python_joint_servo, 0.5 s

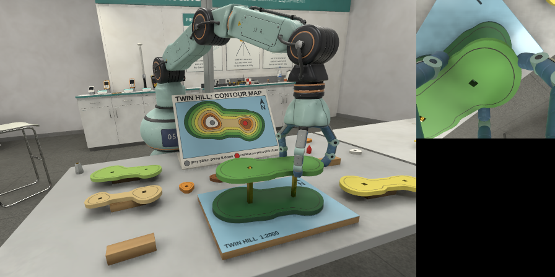R joints -19 64 45 -2 67 6, 654 221 926, 1 0 -100, 98 22 1, 91, tips 0 -57 146, 44 23 146, -48 25 147. Torso joints 322. Base. Camera 1027 -108 1128, -93 25 -28, 28 96 -5
arm.servo_j([-0.325, 1.117, 0.789, -0.026, 1.166, 0.113])
arm.gripper.move(0.091)
arm.move_thumb(0.000, -0.057, 0.146)
arm.move_index(0.044, 0.023, 0.146)
arm.move_middle(-0.048, 0.025, 0.147)
torso.move(0.322)
base.move(0.000, 0.000, 0.000)

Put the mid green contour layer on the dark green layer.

arm.servo_j([-0.324, 1.168, 0.783, -0.031, 1.123, 0.115])
arm.gripper.move(0.076)
arm.move_thumb(0.000, -0.020, 0.139)
arm.move_index(0.008, -0.001, 0.133)
arm.move_middle(-0.007, -0.006, 0.130)
